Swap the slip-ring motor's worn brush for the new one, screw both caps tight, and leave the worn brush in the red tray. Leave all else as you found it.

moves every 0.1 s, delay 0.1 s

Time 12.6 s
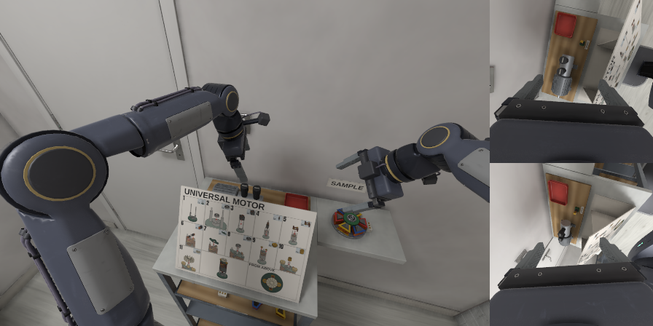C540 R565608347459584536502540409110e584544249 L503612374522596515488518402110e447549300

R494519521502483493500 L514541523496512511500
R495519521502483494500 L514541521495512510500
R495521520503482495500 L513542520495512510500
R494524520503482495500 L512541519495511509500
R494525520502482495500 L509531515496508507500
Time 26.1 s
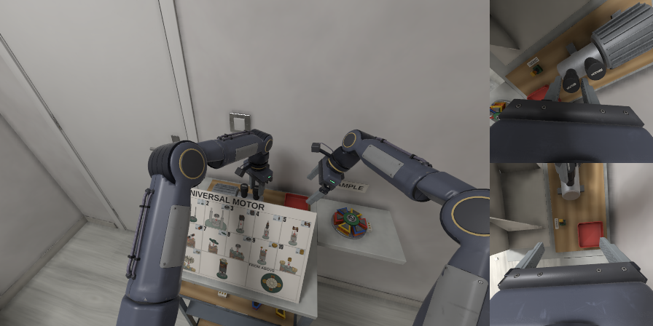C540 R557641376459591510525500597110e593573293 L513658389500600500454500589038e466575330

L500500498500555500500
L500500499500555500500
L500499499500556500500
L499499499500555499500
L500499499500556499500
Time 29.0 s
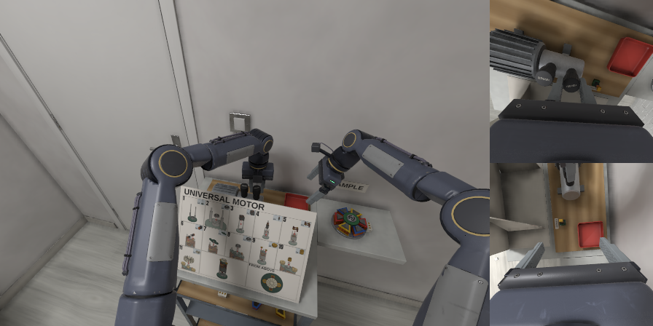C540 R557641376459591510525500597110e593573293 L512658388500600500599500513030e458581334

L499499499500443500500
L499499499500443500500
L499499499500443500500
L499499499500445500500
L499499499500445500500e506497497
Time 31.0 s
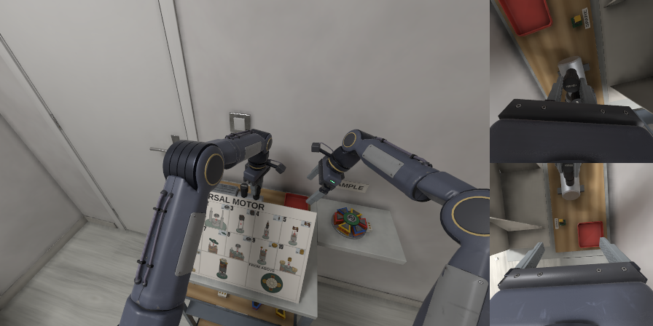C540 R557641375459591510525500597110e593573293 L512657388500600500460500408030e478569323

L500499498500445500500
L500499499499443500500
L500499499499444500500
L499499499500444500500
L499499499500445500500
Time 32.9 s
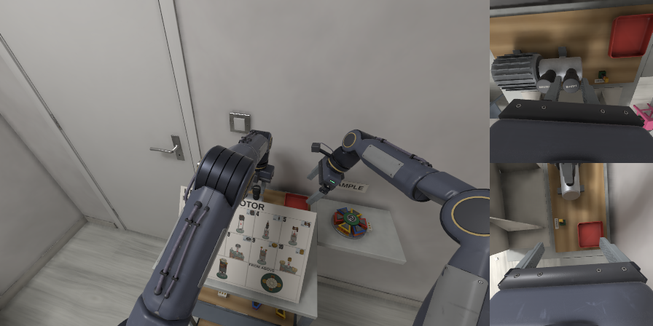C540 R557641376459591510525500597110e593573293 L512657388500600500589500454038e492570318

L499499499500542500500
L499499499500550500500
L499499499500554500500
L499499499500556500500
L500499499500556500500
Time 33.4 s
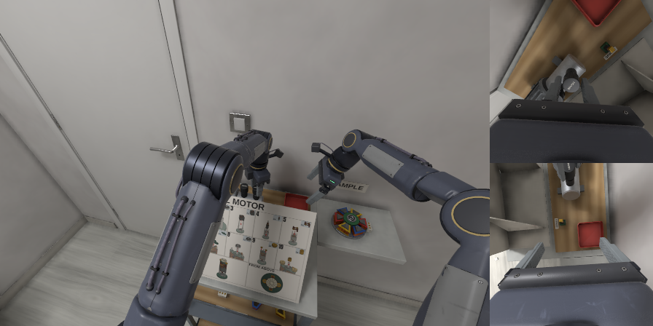C540 R557641376459591510525500597110e593573293 L512657388500600500518500402038e485569320

L500500499500555500500
L499499499500554500500
L499499499499556500500
L499499499499556500500
L500500499500555500500
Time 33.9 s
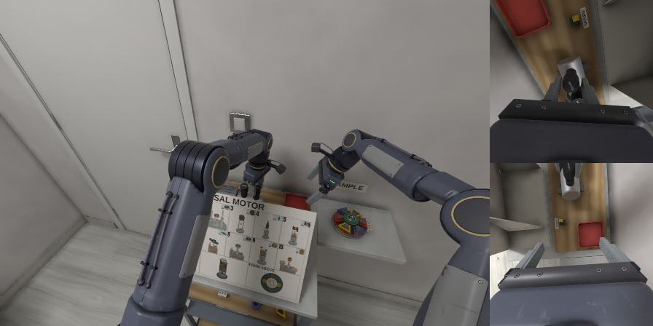C540 R557641376459591510525500597110e593573293 L512657388500600500424499435038e479570323

L500499499500555499500
L499499499500556500500
L499499499500556500500
L500499499500557500500
L499499499500555500500
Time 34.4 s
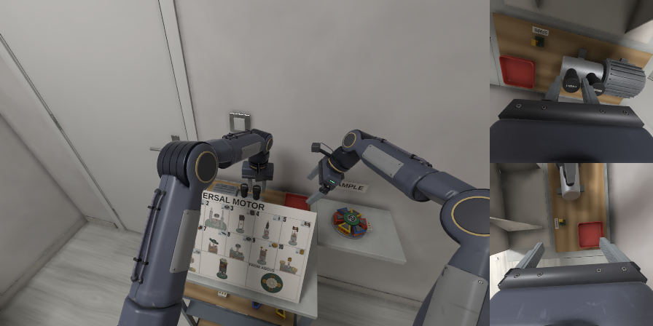C540 R557641376459591510525500597110e593573293 L512657388500600500405500532038e472571326

L499499499500554500500
L499500499500556500500
L500500499500556500500
L500499499500555500500
L500499499500554500500
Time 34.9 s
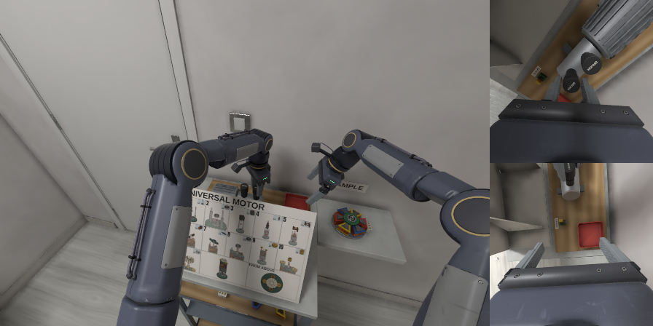C540 R557641376459591510525500597110e593573293 L512657389500600500478500598038e467574329

L499500498500556500500
L499500499500556500500
L499499499500555500500
L500499499500555500500
L500500499500555500500
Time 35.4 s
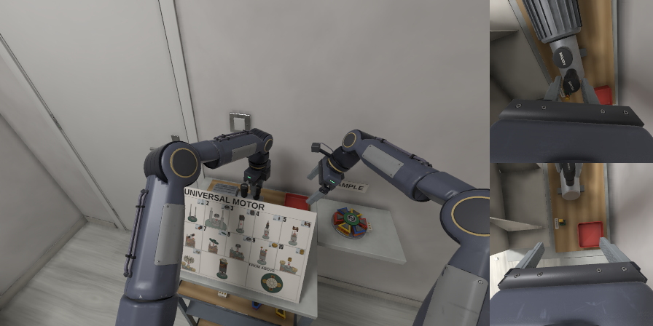C540 R557641376459591510525500597110e593573293 L512657388500600500573500568038e462577332

L500499499500555499500
L499499499500556499500
L499499498500554500500
L500500499500545500500
L500499499500536500500
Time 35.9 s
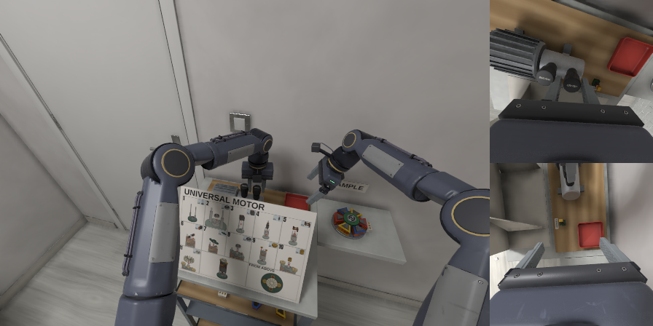C540 R557641376459591510525500597110e593573293 L512657388500600500598500478038e459580334

L500499499500521500500
hold
hold
L499499499500500500462
hold
hold
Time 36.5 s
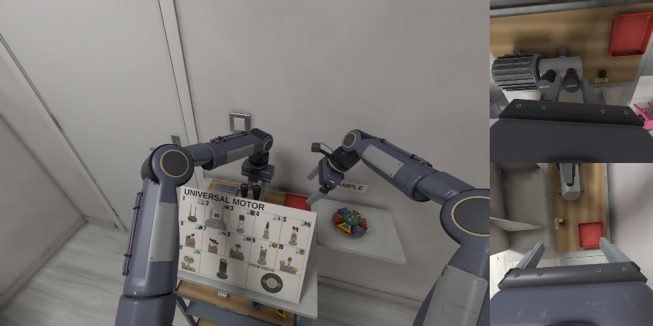C540 R557641376459591510525500597110e593573293 L512657388500600499592500460038e458581334

hold
hold
hold
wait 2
L499499499501485500500
L499499499501470500500
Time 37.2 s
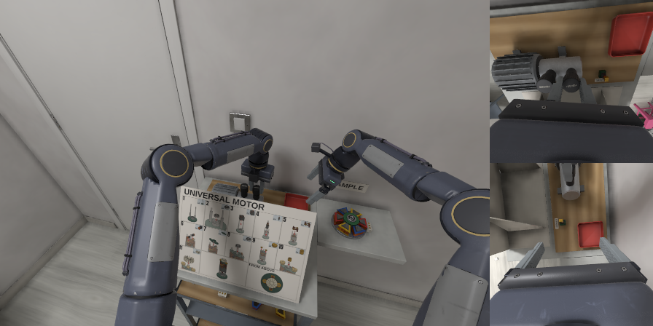C540 R557641376459591510525500597110e593573293 L512657388500600500595500467030e458581334

L499499499500457500500
L499499499500449500500
L499499499501444500500e507496497
L499499499500444500500
L499499499500444500500
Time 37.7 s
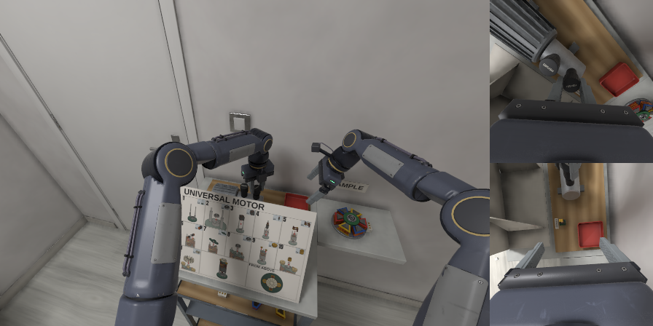C540 R557641375459591510525500597110e593573293 L512657388500600500583500557030e461577332

L499498499500445501500
L499498499500443501500
L499498499500445500500
L499498499500443500500
L499498499500444501500
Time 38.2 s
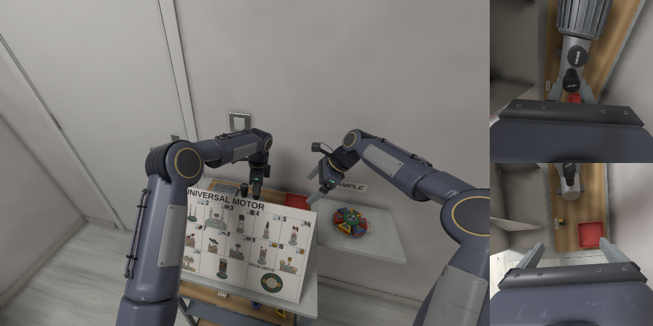C540 R557641376459591510525500597110e593573293 L512657388500600500493500600030e466574329

L499498499500445500500
L499498499500444500500
L499498498499444500500
L499498498500443500500
L499498498500445500500
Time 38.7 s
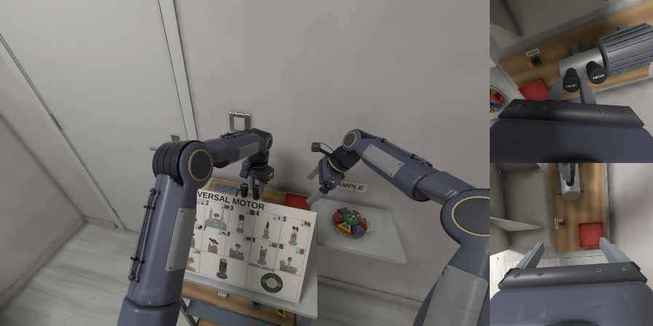C540 R557641375459591510525500597110e593573293 L512657388500600500411500545030e472571326

L499498498499444500500
L499497498499444500500
L499497498500443500500
L499497498500445500500
L499497498500444500500
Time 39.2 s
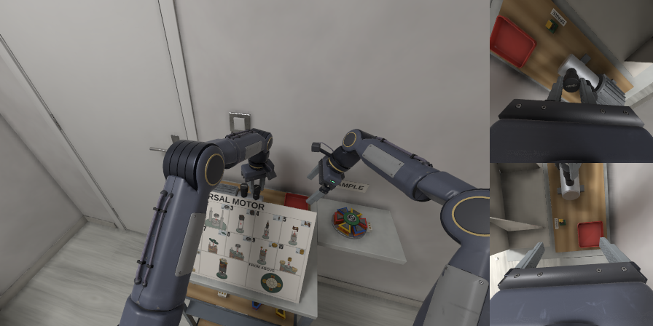C540 R557641375459591510525500597110e593573293 L512657388500600500417500445030e478569323

L499497498500445500500
L500497498500443500500e510501498
L500497498500443500500
L500497499500443500500
L500497499500445500500
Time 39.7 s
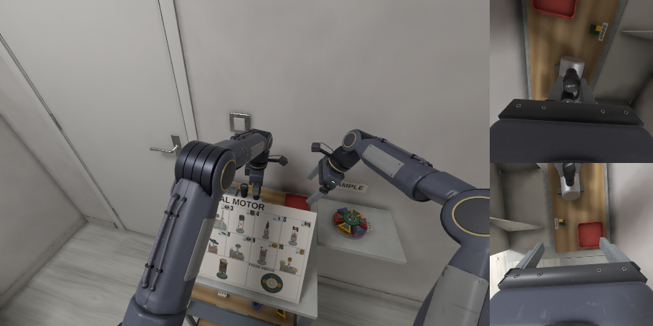C540 R557641375459591510525500597110e593573293 L512657388500600500506500400030e485569320

L499497499500445500500
L499496499500444500500
L499496499500446500500
L499496499500452500500
L499496499500464500500e520507494
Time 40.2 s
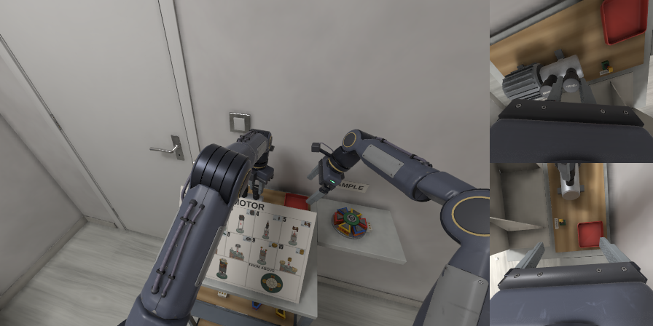C540 R557641375459591510525500597110e593573293 L512657388500600500586500449030e491570317

L499496499500479500500e519507494
hold
hold
hold
hold
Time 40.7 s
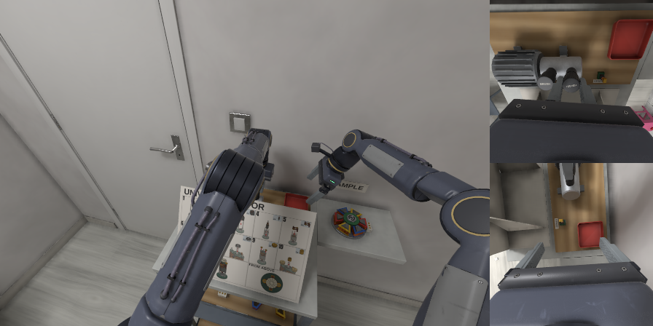C540 R557641376459591510525500597110e593573293 L512656389500600500594500466030e496571316

hold
L500489499
L500479499
L499475498
L499479498e501498496
L499486499
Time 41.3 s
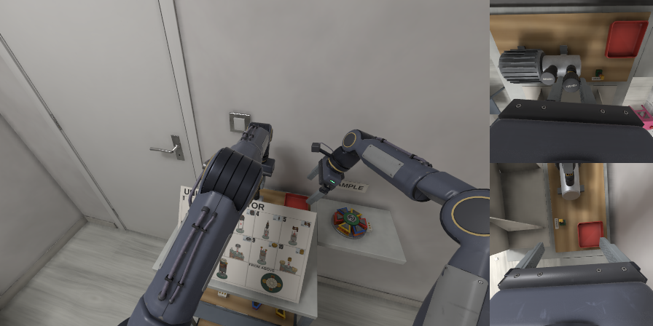C540 R557641376459591510525500597110e593573293 L512648388500600500594500466030e495569314

hold
hold
hold
R488500502500500501489 L487498500
R474502506501500502468 L473497502
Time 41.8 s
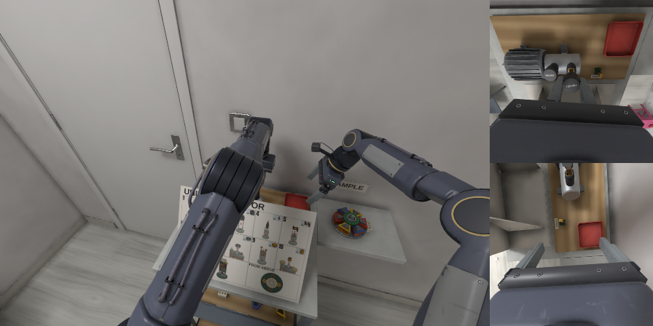C540 R556641376459591510525500597110e592573294 L511646389500600500594500466030e494568314

R459503510501500502500 L458496504
R451504512501499502460 L449495504
R446505514501500503466 L445495504
R445505515501500503460 L446495504
R448504515501500503500 L458496503
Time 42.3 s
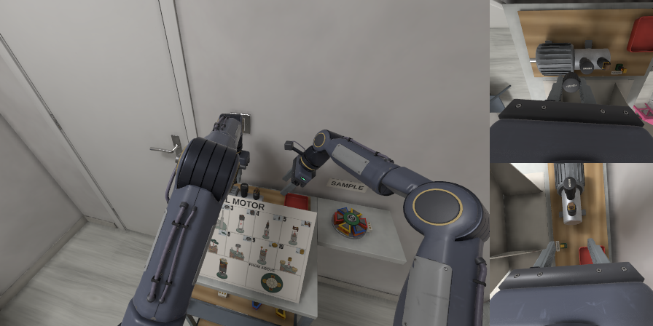C540 R531644383454588511524500597049e581578303 L485644391500600500594500466030e483563315

R450504513501500503479 L471496502
R460503510 L486498501
R473502506501500501500
R487500503 L500499499
R496499500
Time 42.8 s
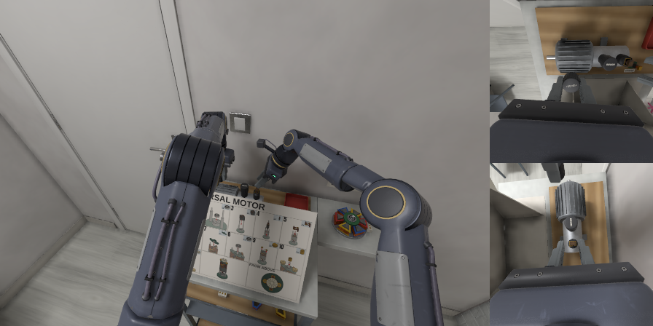C540 R512646388452587512524500597028e570583309 L477643392500600500594500466030e480563316

hold
L501499498
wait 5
L501499499
R501499499
hold
hold
hold
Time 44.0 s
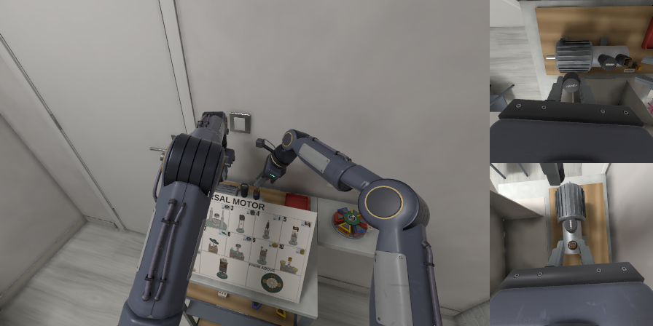C540 R512645388452587512524500597028e570583309 L478643392500600500594500466030e480563316

R500504499
R500508499
R501512499
R501514499
R500515499
R500513499
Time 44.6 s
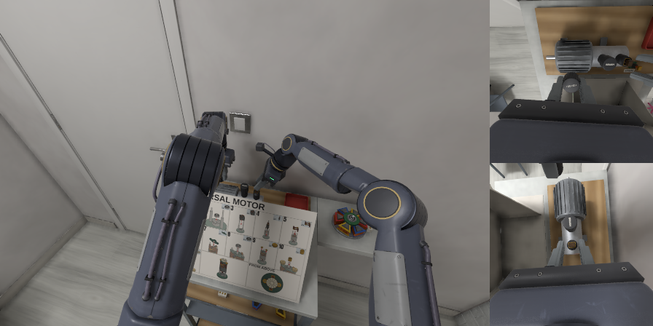C540 R512651389452587512524500597028e570586310 L478643392500600500594500466030e480563316

R500510498
R500509498
hold
hold
hold
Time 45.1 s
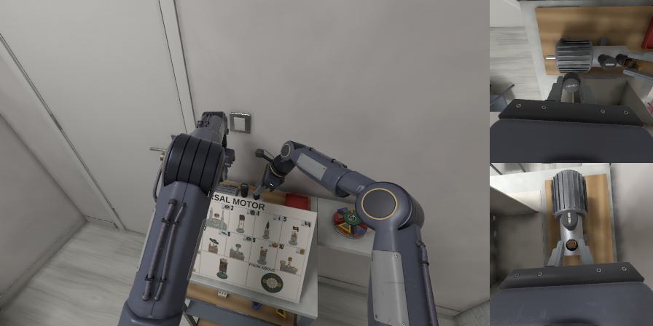C540 R512656389452587512524500597028e571587311 L478643392500600500594500466030e480563316

R501499499500500500472
hold
hold
hold
hold
hold
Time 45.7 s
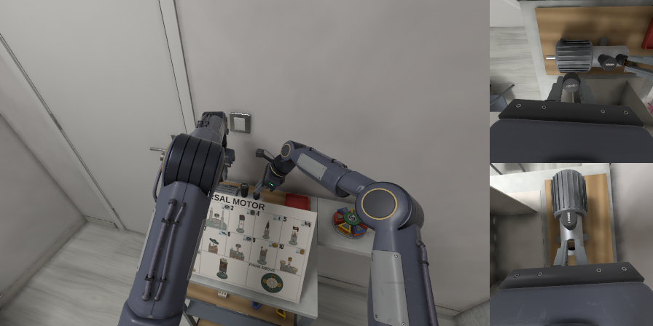C540 R512656389452587512524500597013e571587311 L477643392500600500594500466030e480563316

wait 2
R500492498
R500483498
R499476499
R501472499
R511469500499501499500
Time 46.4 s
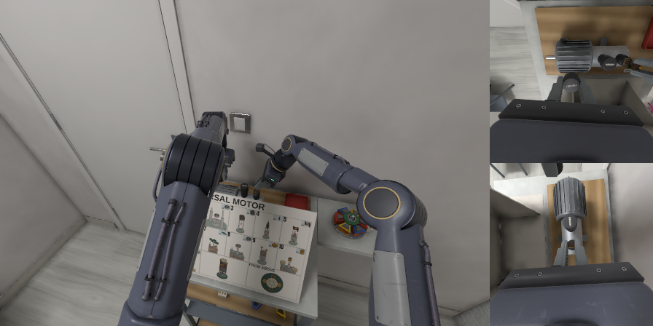C540 R512647389452587512524500597013e570584309 L478643392500600500594500466030e480563316

R524471500499503497500
R540481501498505495500
R551494501497506493500
R557500502497507492500
R557502501497507491500
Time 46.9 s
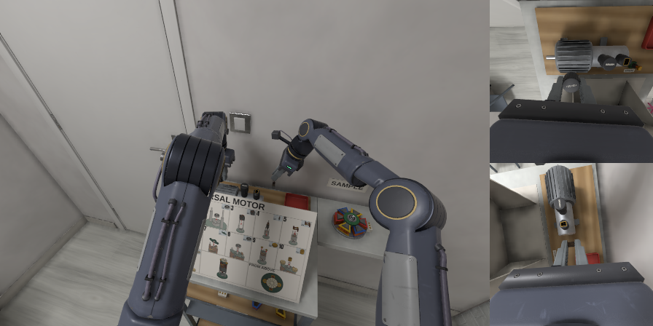C540 R534639390462592512533501594013e575580306 L477643392500600500594500466030e480563316

R556506501497507491500
R554512501497506492500
R546525501498505493500
R534537500499504495500
R519545499499503497500
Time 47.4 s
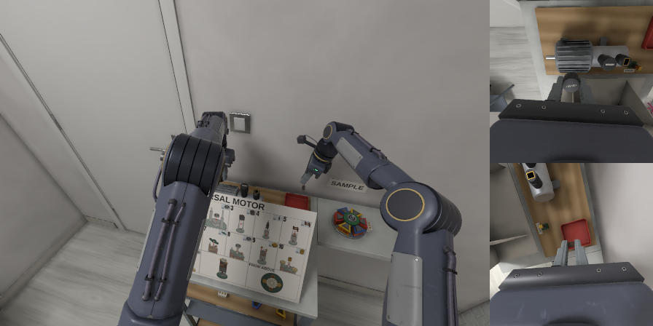C540 R560650391475596511543500591013e581584307 L477643392500600500594500466030e479563316

R506548499
R500540499
R500527499
R500513498
hold
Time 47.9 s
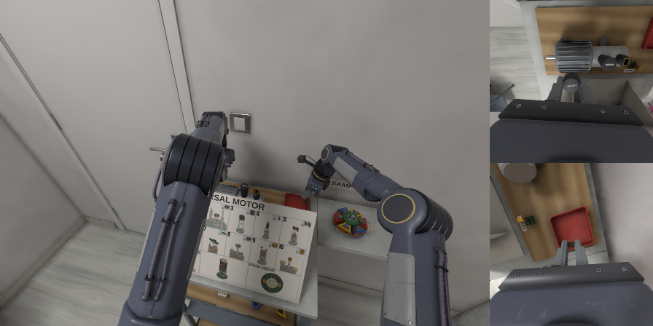C540 R561668391476597511544501590013e582590309 L477643392500600500594500466030e479563316

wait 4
R499499499
hold
R499499499
hold
hold
R499507499500500500509
R499516499
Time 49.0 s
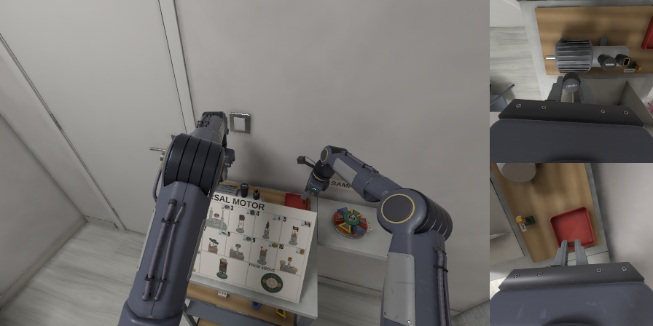C540 R561668391476597511544500590013e582591309 L477643392500600500594500466030e480563316

R500521499
R499521499
R494514502
R488508504
R485509506
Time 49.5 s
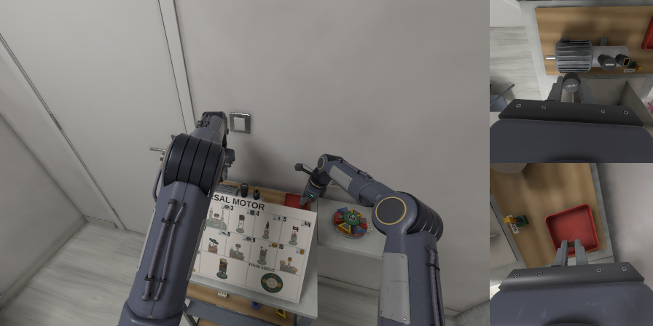C540 R559677392477597511544500590013e581596312 L477643392500600500594500466030e479563316

R485513505
R488514504 L500499499
R490514503
R493512502
R495510501501500500514
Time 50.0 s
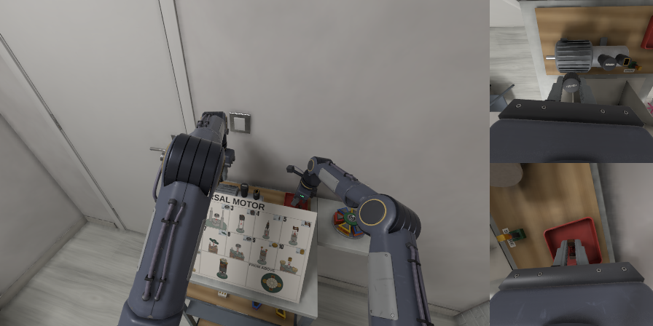C540 R553684395476597511544501590014e576602315 L477643392500600500594500466030e480563316

R497506500
hold
hold
hold
hold
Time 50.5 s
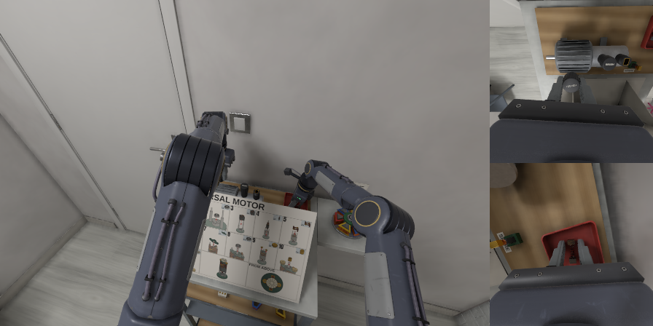C540 R552686396476597511544500590028e576603315 L477643392500600500594500466030e480563316

hold
hold
R500494499
R500489499
R499482499
R499477498
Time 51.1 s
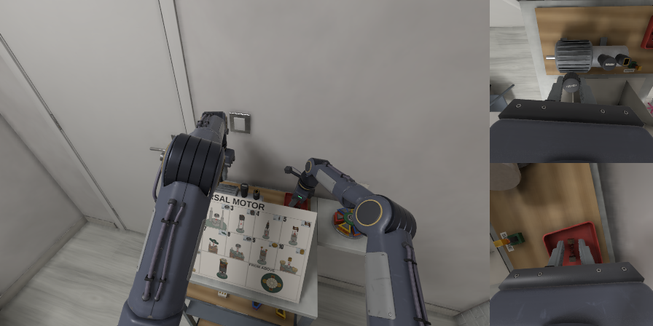C540 R552682396476597511544500590028e576600315 L477643392500600500594500466030e480563316

R497466495500499501500
R492460488501497503500
R483470476503494507500
R474485463504491510500
R470495458504490512500
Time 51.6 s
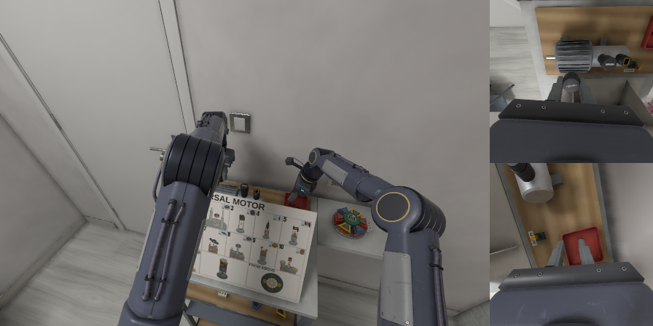C540 R545668386467593512536500593028e582586307 L477643392500600499594500466030e480563316

R471498460504490512500
R477499468503492510500
R485499478502495507500
R492500488501497504500
R497500496
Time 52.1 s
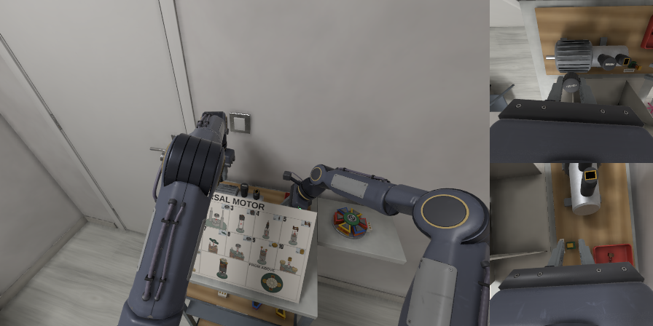C540 R535667372452587512524500597028e591581300 L477643392500600500594500466030e480563316

hold
hold
hold
R500504499
R501508498
R501512498
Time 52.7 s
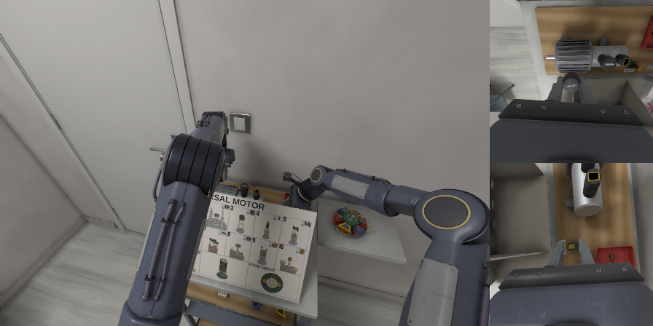C540 R534669372451587512524500597028e591582301 L477643392500600500594500466030e480563316

R501514498
R500515498
R500513499
R500511499
R500509499
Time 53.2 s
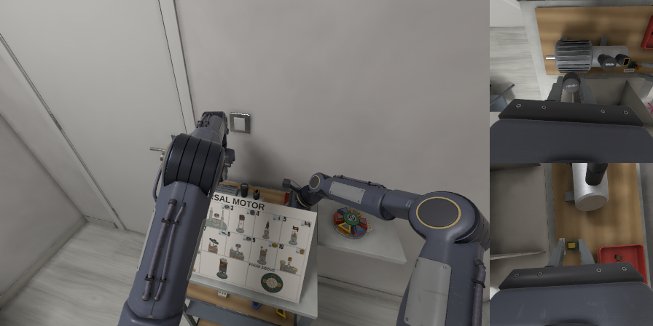C540 R535676372451587512524500597028e592586303 L477643392500600500594500466030e480563316

R500505499
hold
hold
R499499499500500500472
hold
hold
